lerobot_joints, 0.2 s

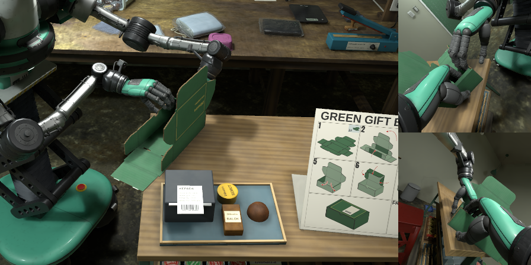R joints 57 12 -84 107 -29 -84 82, 497 116 863, 65 9 -75, 75 9 66, 50, tips 15 15 124, 21 80 126, 4 79 126, -12 80 122, -28 82 109. L joints 67 20 -34 58 80 -104 -86, 569 138 847, -1 -4 -100, 37 93 -4, 5, tips 15 -38 124, 21 -59 125, 4 -56 125, -13 -51 121, -28 -54 109. Torso joints 204. Base. Camera 976 -828 1639, -27 72 -64, 92 39 6
{"right_j1.pos": 56.5, "right_j2.pos": 12.2, "right_j3.pos": -84.5, "right_j4.pos": 107.2, "right_j5.pos": -29.1, "right_j6.pos": -84.2, "right_j7.pos": 81.7, "right_grip.pos": 52, "right_thumb_x.pos": 14.7, "right_thumb_y.pos": 14.9, "right_thumb_z.pos": 124.4, "right_index_x.pos": 20.6, "right_index_y.pos": 79.6, "right_index_z.pos": 125.5, "right_middle_x.pos": 4.2, "right_middle_y.pos": 79.3, "right_middle_z.pos": 125.7, "right_ring_x.pos": -12.3, "right_ring_y.pos": 80.1, "right_ring_z.pos": 121.8, "right_little_x.pos": -27.6, "right_little_y.pos": 81.9, "right_little_z.pos": 109.1, "left_j1.pos": 66.5, "left_j2.pos": 20.0, "left_j3.pos": -33.6, "left_j4.pos": 58.2, "left_j5.pos": 79.9, "left_j6.pos": -103.9, "left_j7.pos": -86.0, "left_grip.pos": 5, "left_thumb_x.pos": 14.8, "left_thumb_y.pos": -37.6, "left_thumb_z.pos": 124.1, "left_index_x.pos": 20.8, "left_index_y.pos": -59.3, "left_index_z.pos": 125.0, "left_middle_x.pos": 3.7, "left_middle_y.pos": -55.6, "left_middle_z.pos": 125.5, "left_ring_x.pos": -12.6, "left_ring_y.pos": -51.3, "left_ring_z.pos": 121.4, "left_little_x.pos": -27.9, "left_little_y.pos": -54.1, "left_little_z.pos": 108.8, "t1.pos": 203.6, "forward.pos": 0.0, "left.pos": 0.0, "turn_left.pos": 0.0}

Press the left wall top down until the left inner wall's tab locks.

{"right_j1.pos": 57.4, "right_j2.pos": 11.7, "right_j3.pos": -82.9, "right_j4.pos": 107.9, "right_j5.pos": -27.6, "right_j6.pos": -84.6, "right_j7.pos": 79.9, "right_grip.pos": 52, "right_thumb_x.pos": 15.3, "right_thumb_y.pos": 15.2, "right_thumb_z.pos": 124.7, "right_index_x.pos": 20.6, "right_index_y.pos": 79.7, "right_index_z.pos": 125.5, "right_middle_x.pos": 4.3, "right_middle_y.pos": 79.5, "right_middle_z.pos": 125.7, "right_ring_x.pos": -12.2, "right_ring_y.pos": 79.5, "right_ring_z.pos": 121.1, "right_little_x.pos": -27.6, "right_little_y.pos": 82.1, "right_little_z.pos": 109.0, "left_j1.pos": 66.5, "left_j2.pos": 19.9, "left_j3.pos": -33.7, "left_j4.pos": 57.6, "left_j5.pos": 79.8, "left_j6.pos": -103.8, "left_j7.pos": -86.5, "left_grip.pos": 0, "left_thumb_x.pos": 12.2, "left_thumb_y.pos": -47.7, "left_thumb_z.pos": 120.6, "left_index_x.pos": 20.4, "left_index_y.pos": -50.9, "left_index_z.pos": 122.2, "left_middle_x.pos": 4.1, "left_middle_y.pos": -53.3, "left_middle_z.pos": 124.0, "left_ring_x.pos": -12.4, "left_ring_y.pos": -50.1, "left_ring_z.pos": 120.9, "left_little_x.pos": -27.8, "left_little_y.pos": -54.8, "left_little_z.pos": 108.7, "t1.pos": 203.4, "forward.pos": 0.1, "left.pos": 0.0, "turn_left.pos": 0.0}
